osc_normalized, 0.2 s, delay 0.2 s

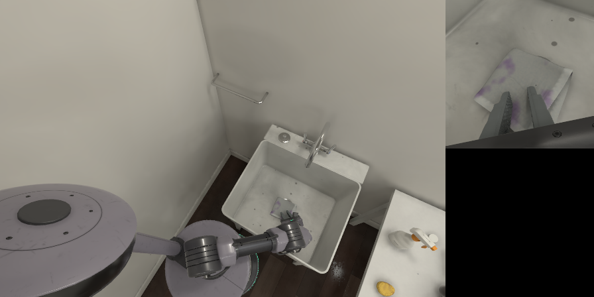R 435 -186 592, 42 45 -79, 73 -68 0, 26. Camera 106 -159 2093, 31 32 -89, 52 -84 -12

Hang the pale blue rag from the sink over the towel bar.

[0.000, 0.001, -0.026, 0.000, 0.000, 0.000, 0.53]
